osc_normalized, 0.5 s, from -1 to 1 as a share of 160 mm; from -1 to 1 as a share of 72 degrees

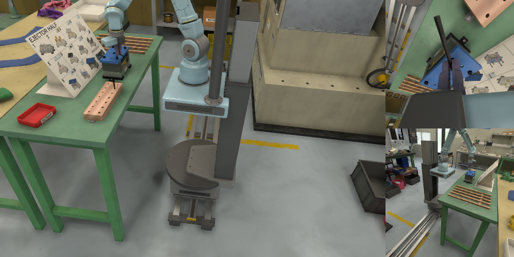R 438 36 975, 2 -2 -100, 58 82 -1, 5. Base. Camera -92 1323 1597, 8 -77 -63, -99 -14 4

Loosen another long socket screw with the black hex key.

[-0.010, -0.016, -0.005, -0.002, 0.001, 0.117, 1.00, 0.000, 0.000, 0.000]
